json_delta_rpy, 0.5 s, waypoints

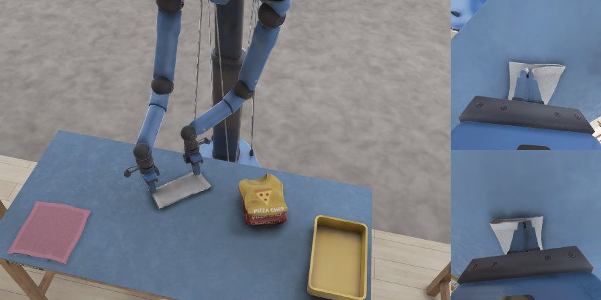R 604 -194 34, 18 15 -97, -72 -65 -24, 4. L 455 -26 33, 18 16 -97, 72 65 24, 3. Base. Camera 1656 352 1691, -63 -13 -77, -21 98 1

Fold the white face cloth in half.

{"right": {"position": {"x": -2.5, "y": -2.6, "z": -8.4}, "rotation": {"roll": -0.3, "pitch": 0.6, "yaw": 0.0}, "grip": 0.03}, "left": {"position": {"x": -2.4, "y": -2.0, "z": -8.5}, "rotation": {"roll": -0.7, "pitch": 0.7, "yaw": 0.0}, "grip": 0.01}, "base": {"forward": 0.0, "left": -0.1, "turn_left": 0.0}}
